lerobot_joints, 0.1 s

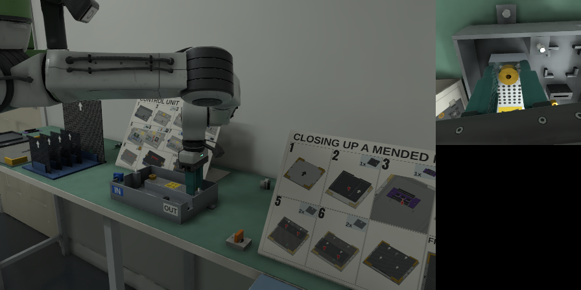R joints 29 94 -113 96 -89 66 118, 768 134 47, 0 0 -100, -79 -61 0, 31. Torso joints 444. Base. Camera 409 -698 452, 45 85 -29, 89 -46 1
{"j1.pos": 29.5, "j2.pos": 93.5, "j3.pos": -113.5, "j4.pos": 96.4, "j5.pos": -88.8, "j6.pos": 66.3, "j7.pos": 118.0, "grip.pos": 33, "t1.pos": 443.6, "forward.pos": 0.0, "left.pos": 0.0, "turn_left.pos": 0.0}

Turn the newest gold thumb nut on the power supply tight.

{"j1.pos": 29.5, "j2.pos": 93.6, "j3.pos": -113.2, "j4.pos": 96.4, "j5.pos": -88.7, "j6.pos": 66.6, "j7.pos": 93.2, "grip.pos": 33, "t1.pos": 443.6, "forward.pos": 0.0, "left.pos": -0.2, "turn_left.pos": 0.0}
